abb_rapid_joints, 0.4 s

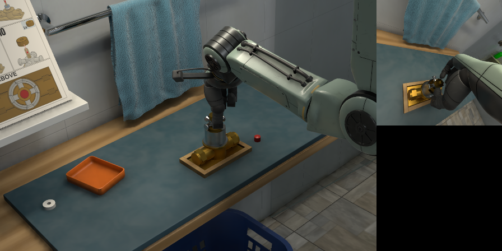R joints 20 -11 108 -24 -68 43, 442 -202 122, 0 0 -100, 50 -87 0, 20, tips 22 29 129, 23 83 130, 8 53 90, -13 48 79. Torso joints 786. Camera -98 792 814, 45 -72 -53, -87 -50 -6
MoveAbsJ [20.4,-11.0,107.6,-24.4,-68.2,43.3], vmax, fine, tool0;
g_MoveTo 19.8;
Set_thumb [22.0,29.2,129.1];
Set_index [23.0,83.5,130.5];
Set_middle [8.1,52.7,89.8];
Set_ring [-13.4,48.3,79.4];
Set_torso [786.2];

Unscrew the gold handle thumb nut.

MoveAbsJ [12.6,-3.8,100.8,-36.2,-88.8,76.3], vmax, fine, tool0;
g_MoveTo 20.0;
Set_thumb [22.5,28.4,128.9];
Set_index [23.3,84.2,130.4];
Set_middle [7.4,52.7,89.6];
Set_ring [-13.4,48.1,79.6];
